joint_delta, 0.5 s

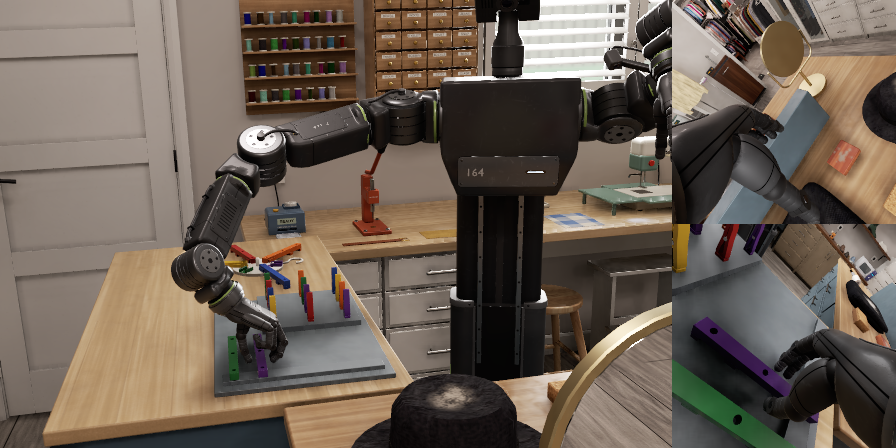R joints 74 64 -109 60 135 -78 -128, 427 -443 30, 0 -1 -100, -33 95 -1, 30, tips 12 18 105, 20 61 106, 5 61 105, -8 34 56, -18 33 50. L joints 134 47 -116 107 88 -69 60, 538 183 395, 0 0 -100, -100 0 0, 81, tips 13 10 103, 18 -89 104, 3 -90 105, -11 -90 102, -24 -88 86. Torso joints 871. Base. Camera 1543 -105 557, -96 -17 -24, -16 99 -4

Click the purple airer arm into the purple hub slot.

R499499500499500501500482t501512500i499494501m497492501l501500500 B500500500
